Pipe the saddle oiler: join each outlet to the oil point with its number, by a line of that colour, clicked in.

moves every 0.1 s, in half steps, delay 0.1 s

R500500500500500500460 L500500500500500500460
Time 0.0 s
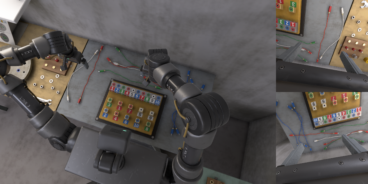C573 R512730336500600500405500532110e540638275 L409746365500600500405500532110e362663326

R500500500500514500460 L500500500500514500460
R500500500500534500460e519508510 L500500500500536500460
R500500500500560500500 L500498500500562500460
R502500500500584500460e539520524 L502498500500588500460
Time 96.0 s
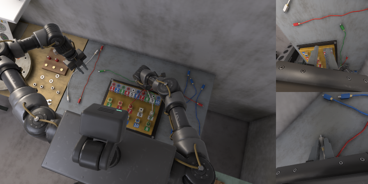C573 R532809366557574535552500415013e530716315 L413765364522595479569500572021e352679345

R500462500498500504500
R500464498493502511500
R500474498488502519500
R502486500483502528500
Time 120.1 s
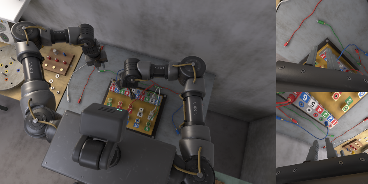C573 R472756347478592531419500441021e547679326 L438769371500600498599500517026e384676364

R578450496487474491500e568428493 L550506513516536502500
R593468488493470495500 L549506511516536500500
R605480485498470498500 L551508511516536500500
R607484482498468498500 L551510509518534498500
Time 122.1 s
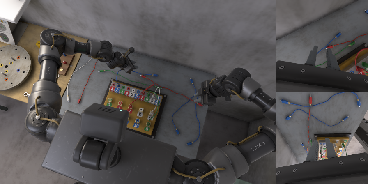C573 R573759314469595501497500400021e625673267 L490782379550584523541501409026e399693365

R589530450500482500500e521506433 L540516500506536481500
R581528453500482500500e516506442 L536518496506536481500
R572524458500484500500 L534518494504536481500
R553518472500490498500 L531520491502536482500
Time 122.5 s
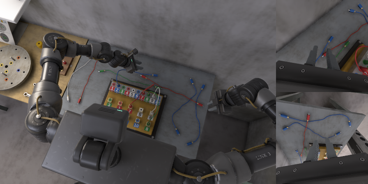C573 R587764305469595498508500400021e629674254 L497786378563577513519500402026e400699363

R534512482500494498500 L531520491502534482500
R515506492 L531522491502534480500
L529522493500534480500
L527524491498532482500
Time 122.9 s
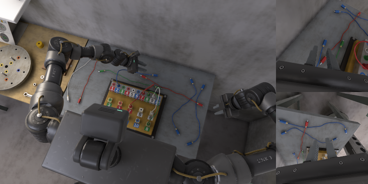C573 R592765303469595497511500401021e630674252 L503790377574567496494500400026e404705362

L525526493498528486500
L519532492499522490500
L513534495499514492500
R500500498 L508530497
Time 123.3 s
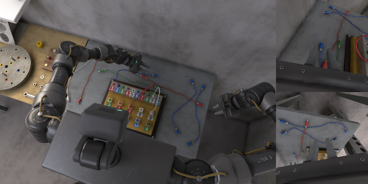C573 R592765303469595497510500401021e630674252 L507796375578561483478500402026e412711360

L504522500
L500512500500500500500
hold
hold
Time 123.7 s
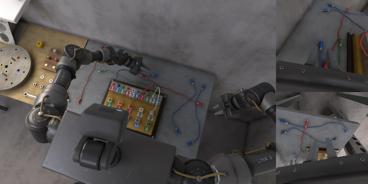C573 R592765303469595497510500401021e630674252 L508799375578560482477500403026e414714359

L500498500
hold
L504502500
L512506497500498500500
L523514493500496500500
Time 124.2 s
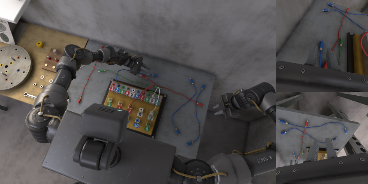C573 R592765303469595497510500401021e630674252 L509800375578560483478500402026e415714358

L535520492500494500500
L539526492500494500500
L535528492
L525528493500496500500
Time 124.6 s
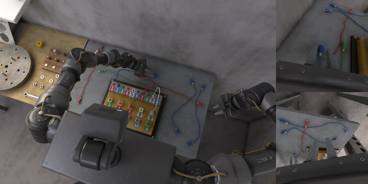C573 R592765303469595497510500401021e630674252 L516805374578560485481500402026e422719355

L514526497
L504522500
L502516500
L500510500
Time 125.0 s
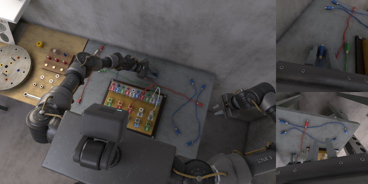C573 R592765303469595497510500401021e630674252 L518809373579560486483500402026e426723353

hold
L500504500
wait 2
L500504500500500502474
hold
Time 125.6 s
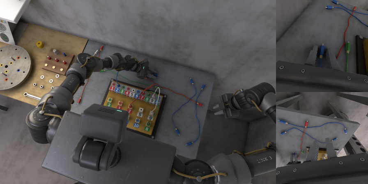C573 R592765303469595497510500401021e630674252 L518809373579560486483500402026e426723352

hold
hold
hold
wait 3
L500496500
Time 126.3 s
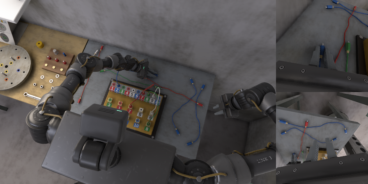C573 R592765303469595497510500401021e630674252 L518809373579560486482500402013e426723352

L500486500
L500470500500498500500
L496458500500496502500
L490458503501490506500
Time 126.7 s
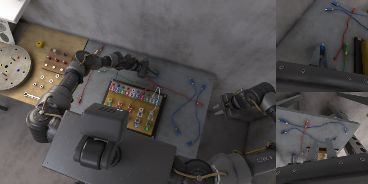C573 R592765303469595497510500401021e630674252 L518804373578561487484500401013e422719355

L488462505501482510500
L483472508502474514500
L479478510502468518500
L477482509500466518500
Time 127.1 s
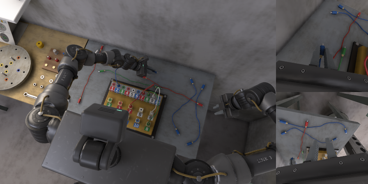C573 R592765303469595497510500401021e630674252 L514798375573568501501500400013e415713359

L479482508498466518500e489472511
L477482509496466519500
L477482511496466519500
L477484511496466519500
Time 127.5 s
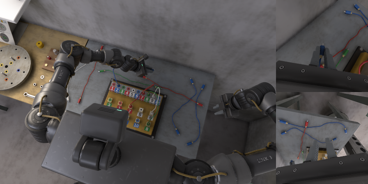C573 R592765303469595497510500401021e630674252 L510794377561577516525500403013e413708361

L477484511494466519500
L477482509492466517500
L477484509492466517500
L477482509492466517500
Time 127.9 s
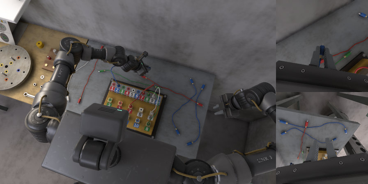C573 R592765303469595497510500401021e630674252 L504791379544586526551500414013e416704363

L477482509490466517500
L477484509488466515500
L477484511488466515500
L475482511487466513500
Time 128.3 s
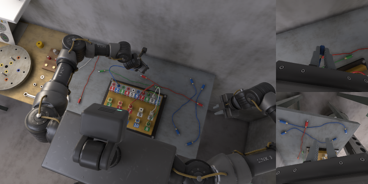C573 R592765303469595497510500401021e630674252 L500788381530591528568500427013e421700364

L477482509485466514500
L475484507485466514500
L477482509485466512500
L475484509483466510500
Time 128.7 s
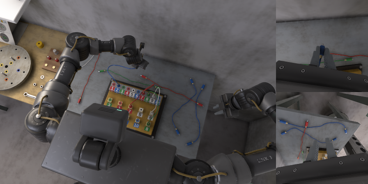C573 R592765303469595497510500401021e630674252 L494783383514596523586500448012e427697364

L473484507483466510500
L468484499483466508500e513478505
L461486492483466508500e503468508
L452490485483466506500e491462511
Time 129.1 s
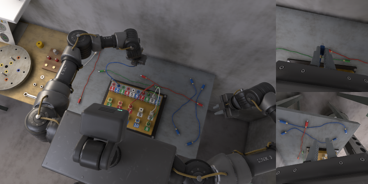C573 R592765303469595497510500401021e630674252 L488781383505599514595500468012e429693365

L445492478483466506500e477464511
L439494472480466504500e463472510
L436494469480466502500e453476509
L438494468480466500500e449480508
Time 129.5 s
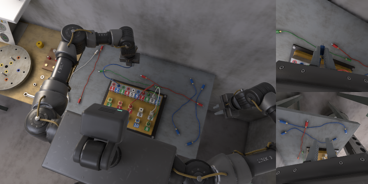C573 R592765303469595497510500401021e630674252 L477779377500600502600500492012e422686367

L438494468480466500500
L438494470480466500500
L438494468480466498500e432498499
L438494468481468496500e427488498
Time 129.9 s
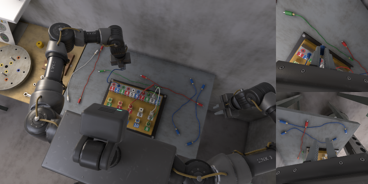C573 R592765303469595497510500401021e630674252 L462778370503599486598500520012e408685367

L438494468481466496500e421492492
L442494466481466494500
L444496462481466494500
L451498455483466492500
